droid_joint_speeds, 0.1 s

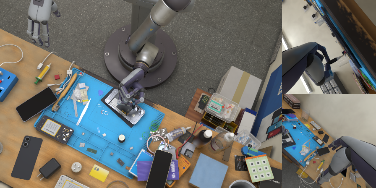R joints -13 17 104 -48 33 42, 562 -234 276, 0 0 -100, 100 0 0, 106, tips 16 -12 136, 28 115 137, 6 116 138, -18 116 134. L joints -16 66 105 11 -82 -109, 691 118 89, 85 53 0, -53 85 -7, 0, tips 17 -40 113, 24 -61 115, 6 -32 78, -11 -28 71. Camera 1059 178 1154, -37 -4 -93, -28 96 7

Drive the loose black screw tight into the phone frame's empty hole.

[0.00, 0.00, 0.00, 0.00, 0.00, 0.00, 0.00, 0.000, 0.000, 0.000, 0.000, 0.000, 0.000, 0.000, 0.000, 0.000, 0.000, 0.000, 0.000, 0.19, -0.06, 0.19, -0.51, -0.01, 0.11, 0.99, 0.000, 0.000, 0.000, 0.000, 0.000, 0.000, 0.000, 0.000, 0.000, 0.000, 0.000, 0.000]
